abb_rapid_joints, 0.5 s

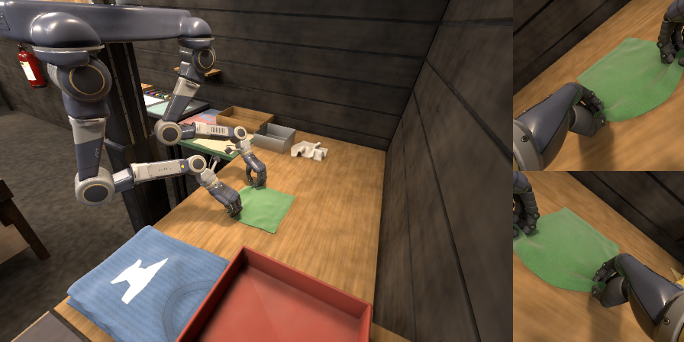R joints -74 -7 12 89 -33 -57 71, 323 53 816, 4 13 -99, 99 10 5, 7, tips 16 40 121, 21 60 124, 4 64 124, -12 62 122, -28 65 109. L joints 74 -28 -20 101 33 -64 -74, 322 246 816, 5 -13 -99, -99 10 -6, 7, tips 17 -40 121, 21 -60 124, 4 -64 124, -12 -62 121, -28 -64 109. Torso joints 712. Base. Camera 701 -535 1469, -36 75 -55, 89 46 5
T_ROB_R: MoveAbsJ [-73.8,-7.1,12.2,88.7,-33.2,-56.7,70.6], vmax, fine, tool0;
T_ROB_R: g_MoveTo 7.1;
T_ROB_R: Set_thumb [16.2,40.1,121.2];
T_ROB_R: Set_index [21.0,59.9,123.8];
T_ROB_R: Set_middle [3.9,64.3,123.8];
T_ROB_R: Set_ring [-12.4,62.0,121.5];
T_ROB_R: Set_little [-27.6,64.5,109.4];
T_ROB_L: MoveAbsJ [73.7,-28.2,-19.5,100.5,33.4,-63.6,-73.8], vmax, fine, tool0;
T_ROB_L: g_MoveTo 7.2;
T_ROB_L: Set_thumb [17.0,-40.1,121.0];
T_ROB_L: Set_index [21.1,-60.2,123.6];
T_ROB_L: Set_middle [3.7,-64.5,124.1];
T_ROB_L: Set_ring [-12.5,-62.0,121.4];
T_ROB_L: Set_little [-27.7,-64.1,109.2];
Set_torso [711.9];
Set_base [0.0,0.0,0.0];

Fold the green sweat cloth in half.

T_ROB_R: MoveAbsJ [-73.7,-7.1,12.1,88.0,-35.0,-55.8,71.7], vmax, fine, tool0;
T_ROB_R: g_MoveTo 0.0;
T_ROB_R: Set_thumb [16.3,47.1,118.8];
T_ROB_R: Set_index [20.2,55.1,122.5];
T_ROB_R: Set_middle [3.9,60.2,123.8];
T_ROB_R: Set_ring [-12.3,58.9,121.3];
T_ROB_R: Set_little [-27.8,60.4,109.4];
T_ROB_L: MoveAbsJ [73.7,-27.8,-19.6,99.6,34.9,-63.0,-74.5], vmax, fine, tool0;
T_ROB_L: g_MoveTo 0.0;
T_ROB_L: Set_thumb [16.2,-47.8,119.1];
T_ROB_L: Set_index [20.2,-55.3,123.0];
T_ROB_L: Set_middle [4.2,-59.6,123.8];
T_ROB_L: Set_ring [-12.5,-58.5,121.4];
T_ROB_L: Set_little [-27.8,-60.2,109.2];
Set_base [-0.2,-0.2,0.0];
